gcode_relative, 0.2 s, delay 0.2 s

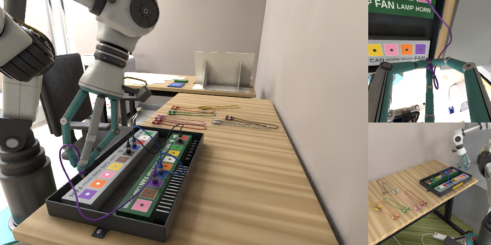R 183 -463 111, -37 -8 -92, -84 -39 38, 8, tips 0 -11 198, 10 4 199, -7 4 199. Base. Camera 186 -887 346, 44 82 -36, 89 -46 2

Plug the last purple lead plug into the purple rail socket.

G91 G1 X-0.4 Y-0.9 Z-7.8 A-0.2 B0.2 C-0.1 S9.6
M100 (index) 1.0 -1.2 0.0
